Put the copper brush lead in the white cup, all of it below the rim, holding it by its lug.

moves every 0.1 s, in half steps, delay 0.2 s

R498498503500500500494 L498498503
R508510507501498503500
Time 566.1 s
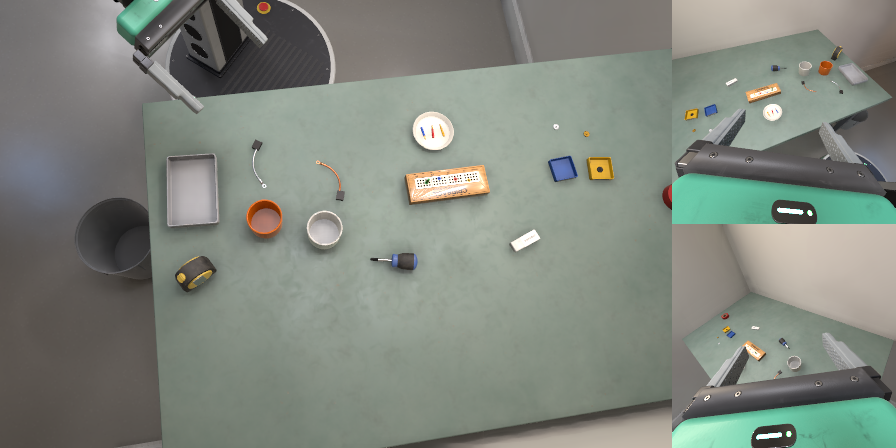C575 R477645337572544446440501420110e351656368 L566675419481559421406513532110e590706528

R520530509503498506487
R535556511506496513500
R544576511509494517488
R548588513511494518500
R545590514510494519488 L501498503
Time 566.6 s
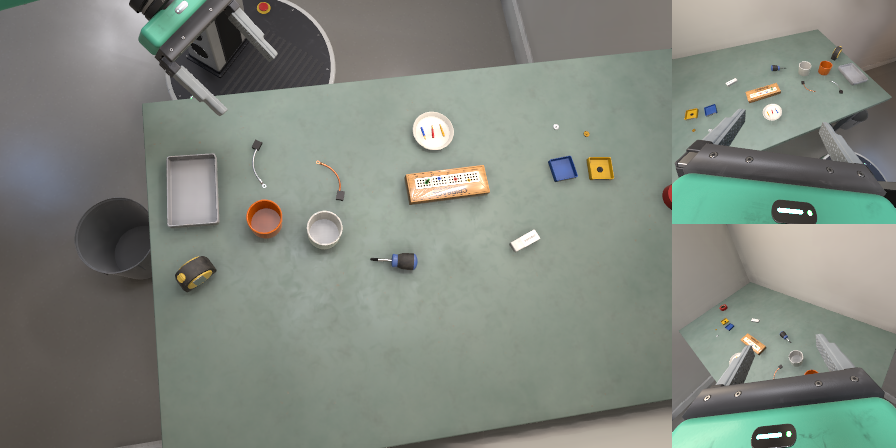C575 R484657338569553451442500418080e357655361 L566675419481559421406513532110e590706528

R540590514510492519500
R540592514511492520488
R539592513511494520500 L498498503
R537594512510494519488
R534594513511494518500
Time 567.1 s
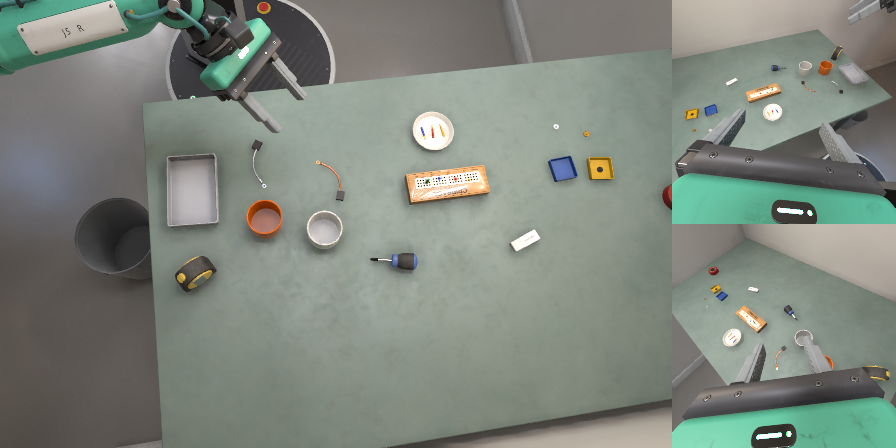C575 R496683341561570462448498415056e372661346 L566675419481559421406513532110e590706528

R533594514511492518488
R532592513510492519500
R530594512510494519500
R528598511510494519500e558564475
R525596512510494519500e557558482
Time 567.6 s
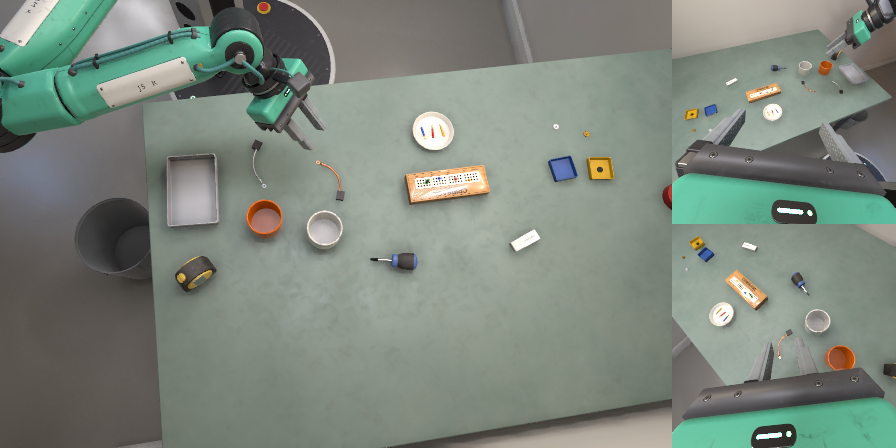C575 R505709344550582473454498411032e389678335 L566675419481559421406513532110e590706528

R523594513510492519500
R517596514511492520497
R513590514509494517500
R508578514506496513500
R502558513504498509500
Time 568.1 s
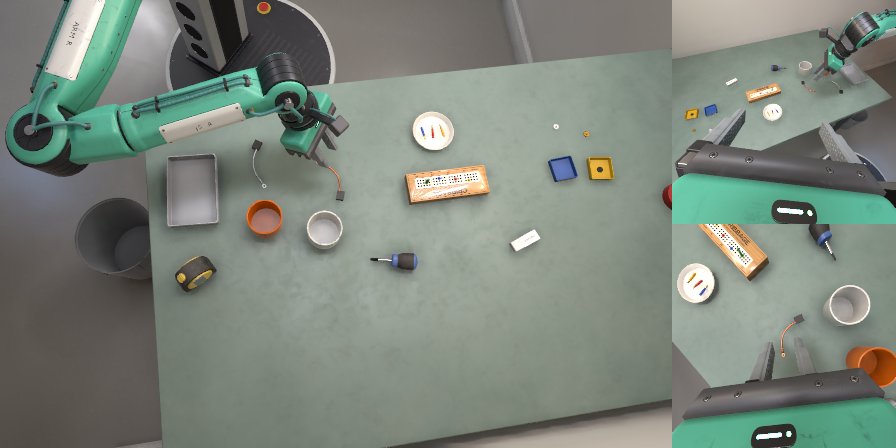C575 R511736347535592484460500408029e402692332 L566675419481559421406513532110e590706528

R498542508
R497524505
hold
hold
hold
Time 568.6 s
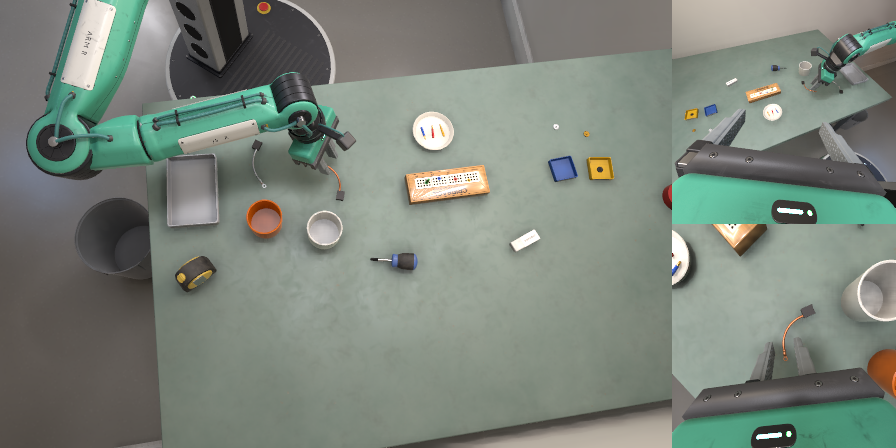C575 R511747348532594487461500408029e404697333 L566675419481559421406513532110e590706528

hold
hold
R498494503
hold
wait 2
R498500503
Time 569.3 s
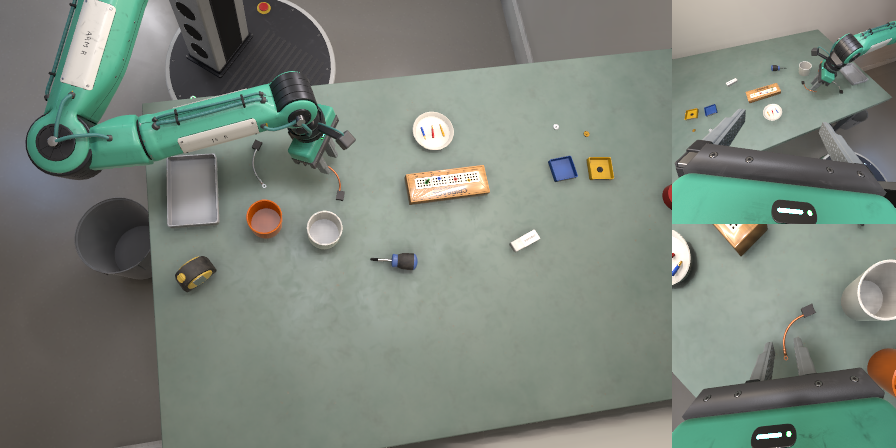C575 R511746348532594487461500408029e403696332 L566675419481559421406513532110e590706528

R496504507
R494506506
R494508506
R494508506
R494508506
R494506506
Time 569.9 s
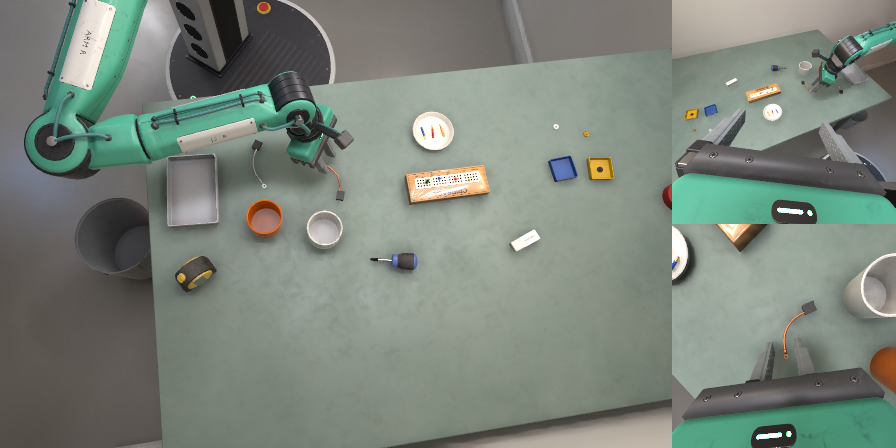C575 R510748349532594487461500408029e403696333 L566675419481559421406513532110e590706528

R494508506
R495508504
R497508505
R497508505
R498506503
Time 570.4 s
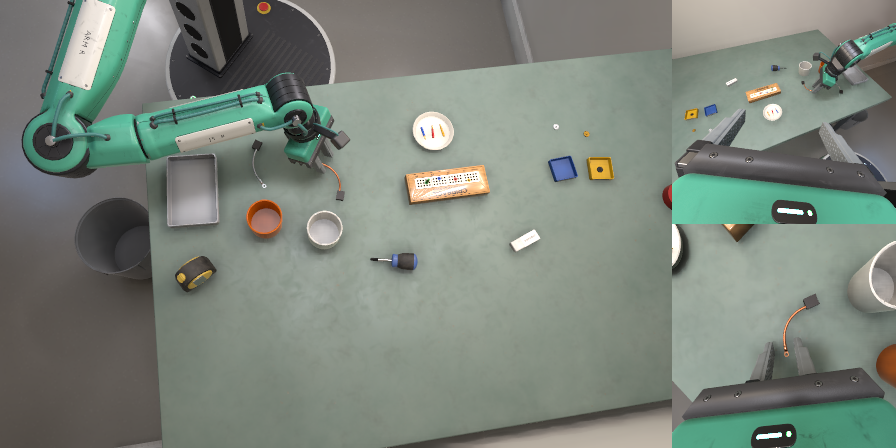C575 R509751350532594487461500408029e402696333 L566675419481559421406513532110e590706528

R498506503
R498506503
R498506503
R499498502
hold
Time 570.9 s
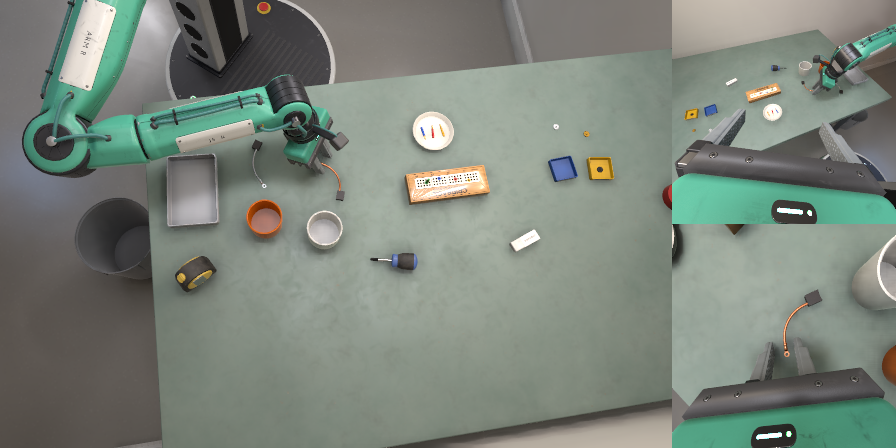C575 R508753351532594487461500408029e401697333 L566675419481559421406513532110e590706528

hold
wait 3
R499498502500500500471
hold
hold
hold
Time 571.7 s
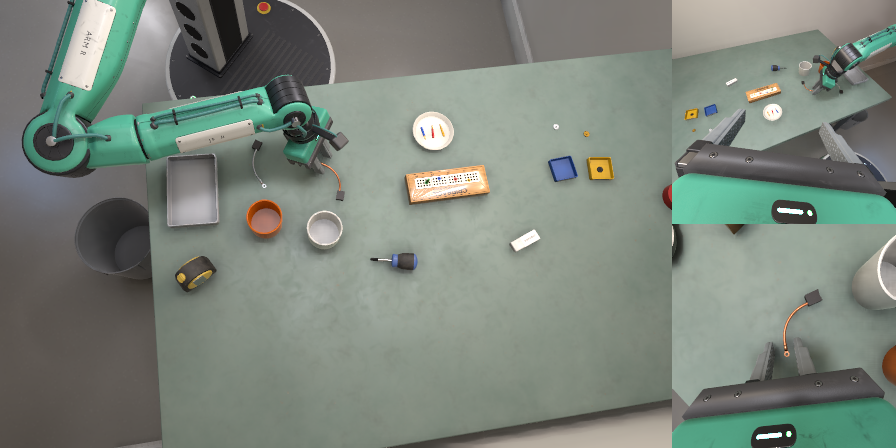C575 R508753351532594487461500408010e401697333 L566675419481559421406513532110e590706528

hold
hold
R499482502500504500500
R499466502500508500500
R498448499500514500500
R499432497502518501500
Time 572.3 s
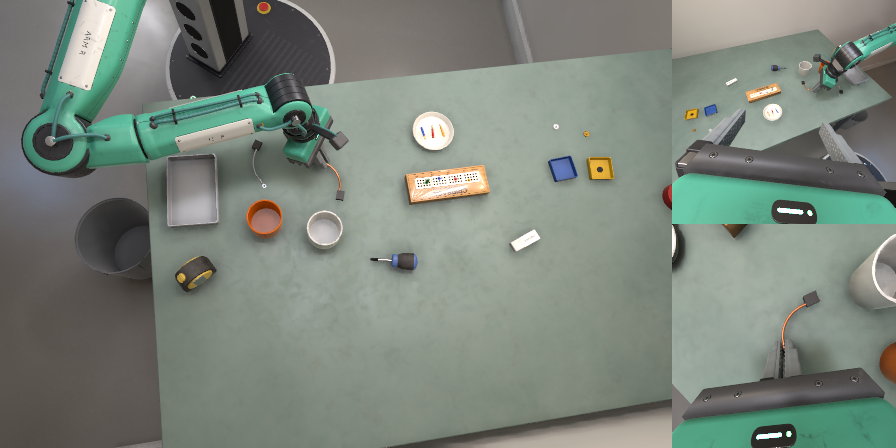C575 R508749350531594486458500409004e402696333 L566675419481559421406513532110e590706528

R498414492502522504500
R497404485502526504500
R498404471502528504500
R498412460502528504500
R496422442501528503500
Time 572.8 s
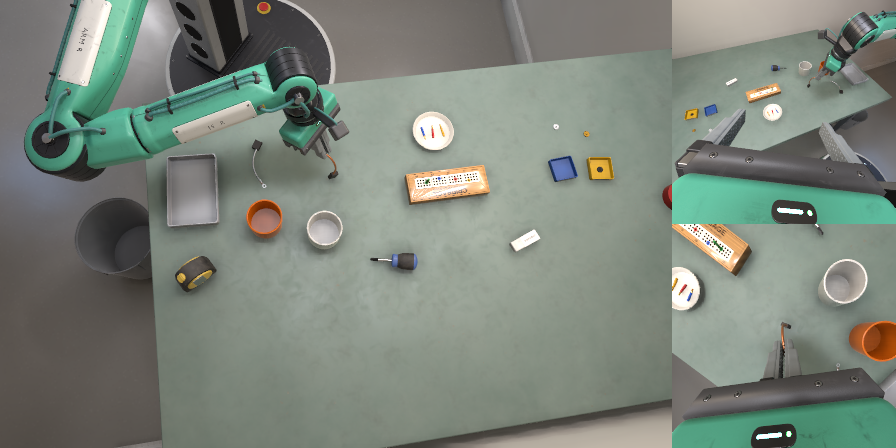C575 R508727346525595482440501420004e406693331 L566675419481559421406513532110e590706528

R496438431501526503500
R496462426501524503500
R497486429501520503500
R497502441500518500500
R496510454500514500500
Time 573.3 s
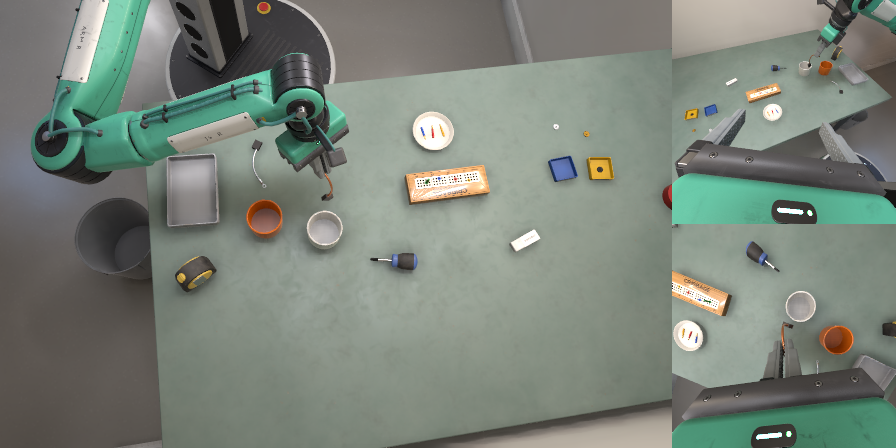C575 R507714327518596479423500436004e409690330 L566675419481559421406513532110e590706528

R496512470499510502500
R498510483
R500506496498502499500
hold
hold
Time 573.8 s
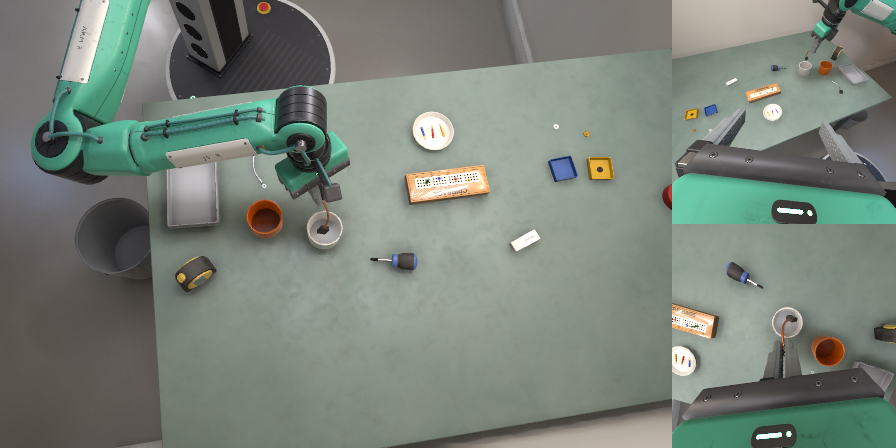C575 R507717319516596477418500443004e409690330 L566675419481559421406513532110e590706528

hold
hold
hold
hold
hold
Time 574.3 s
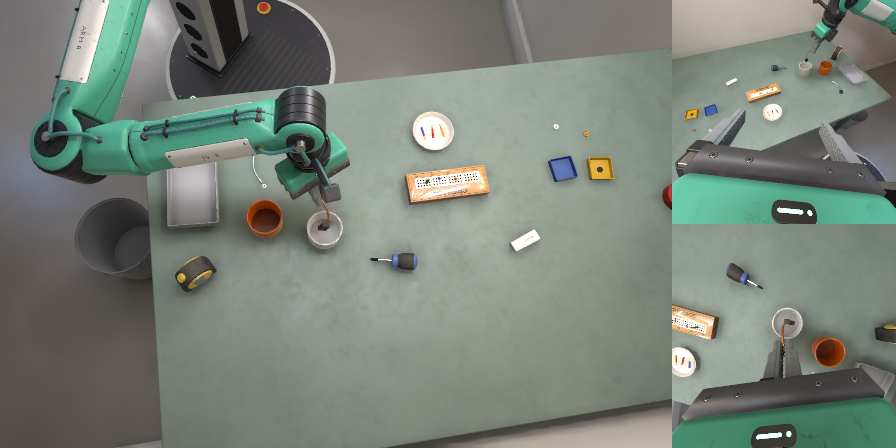C575 R507717319516596477418500443004e409690330 L566675419481559421406513532110e590706528

hold
hold
R497508501
R497522498
R497538501
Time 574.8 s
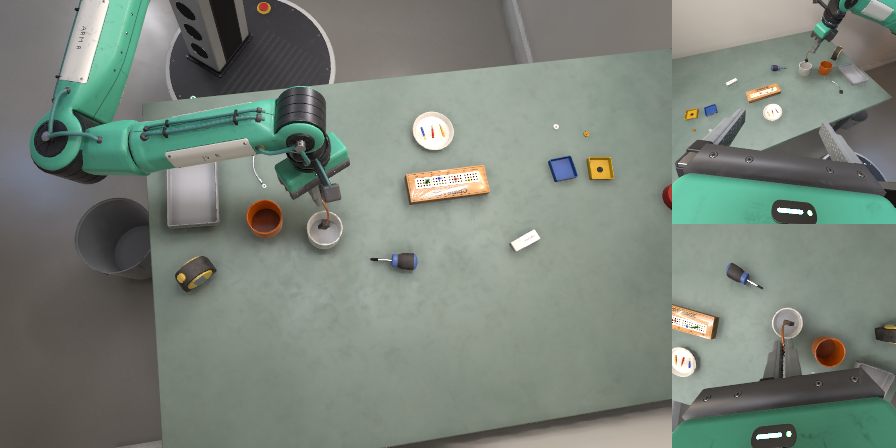C575 R507718319516596477418500443004e408690330 L566675419481559421406513532110e590706528

R496550502
R498556503
R499552502
R502542497
R504532489
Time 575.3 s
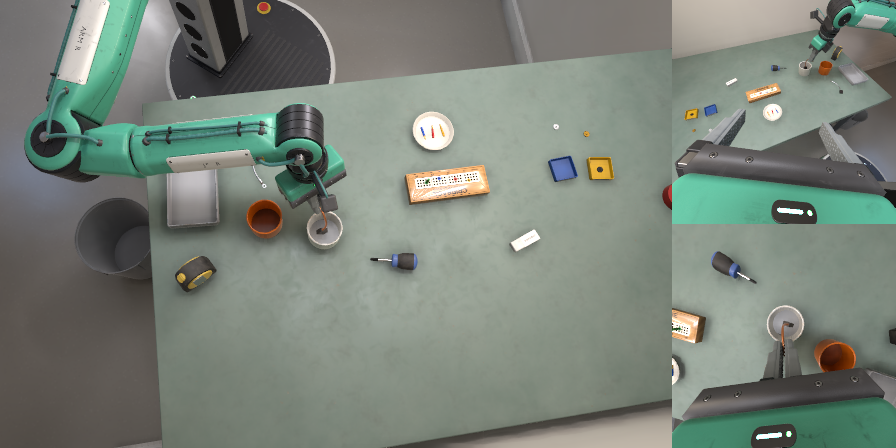C575 R506732319516596477418500443004e405693331 L566675419481559421406513532110e590706528

R508524482
R510520478
R509520484
R504524493
R500522500
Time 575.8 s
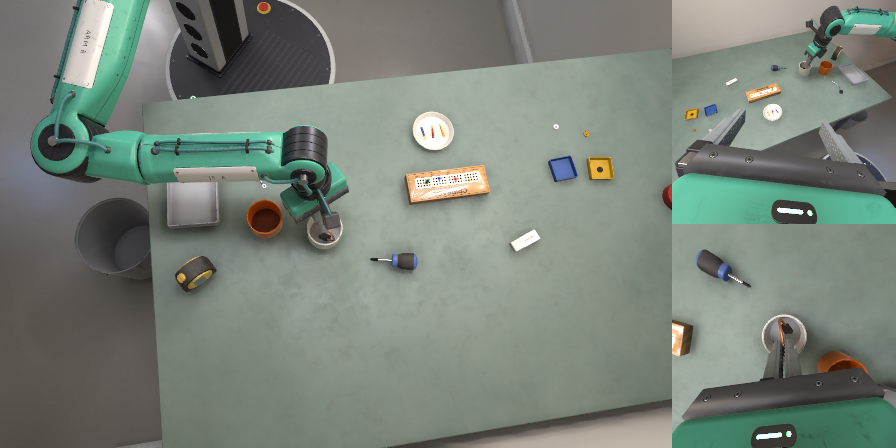C575 R509740314516596477418500443004e407695331 L566675419481559421406513532110e590706528

R497520505
R497518505
R498514503
hold
hold
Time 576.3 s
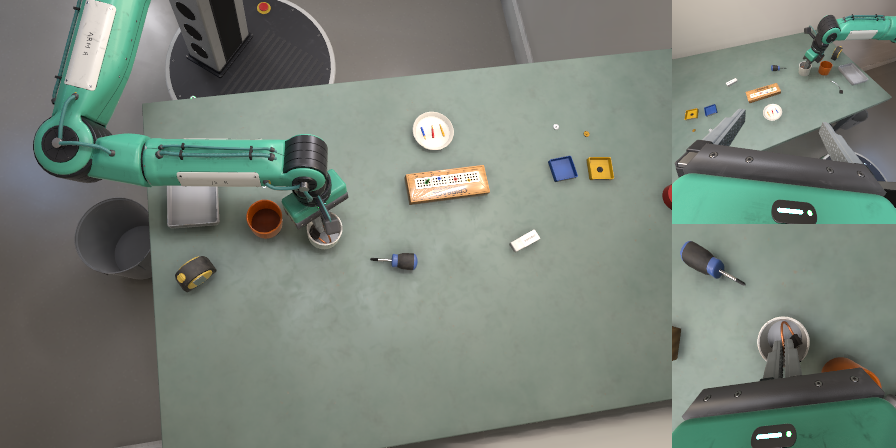C575 R508746314516596477418500443004e406697332 L566675419481559421406513532110e590706528

hold
R498498503500500500510
R498498503500500500507
hold
R499496502
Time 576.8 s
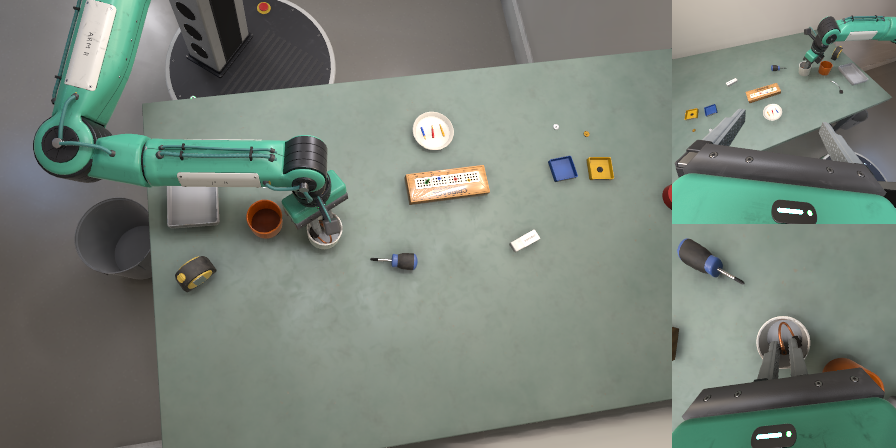C575 R508746314516596477418500443013e406697332 L566675419481559421406513532110e590706528

R499486502
R499470502
R496444507
R493414512
R487398523500500500540
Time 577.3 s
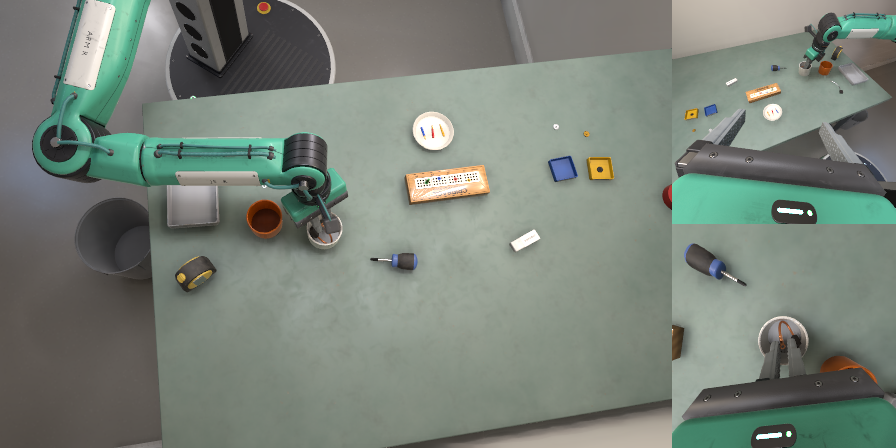C575 R508740314516596477418500443011e406695331 L566675419481559421406513532110e590706528

R478396534500500500540
R474412538500500500540
R476438535502500501540
R483464525502500501540
R493486512499500502532
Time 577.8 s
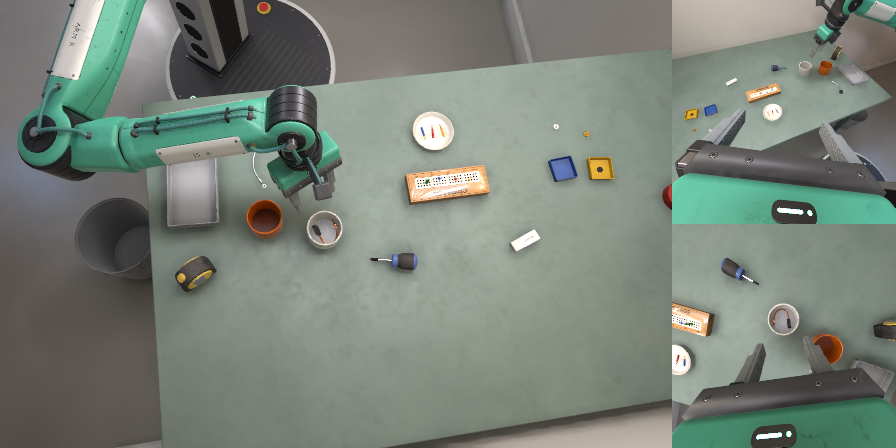C575 R503716322516596477418500443078e404688331 L566675419481559421406513532110e590706528

hold
hold
hold
hold
hold
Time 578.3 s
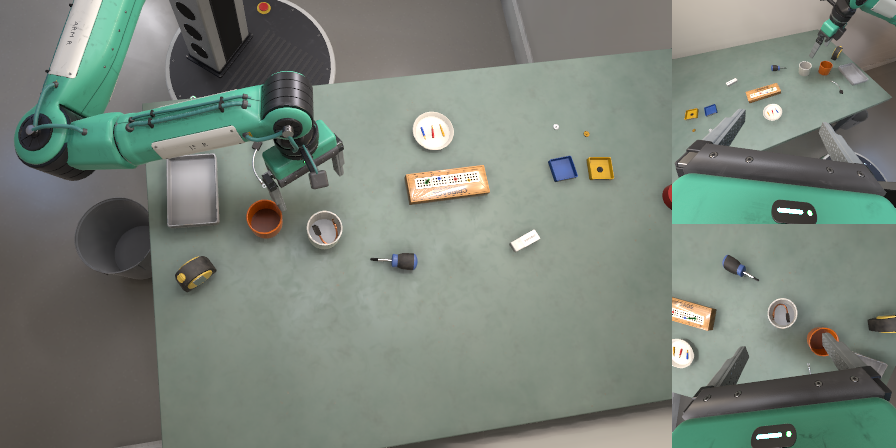C575 R502715323515596477418500443110e404688331 L566675419481559421406513532110e590706528

hold
hold
hold
hold
hold
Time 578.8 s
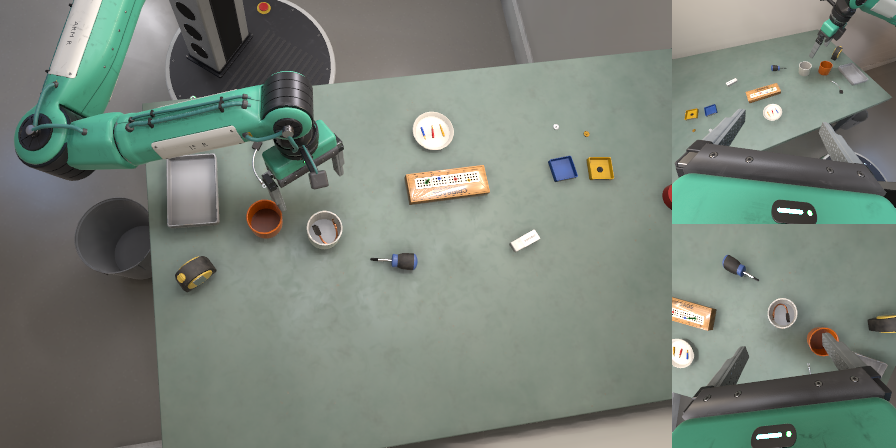C575 R502715323515596477418500443110e404688331 L566675419481559421406513532110e590706528

done
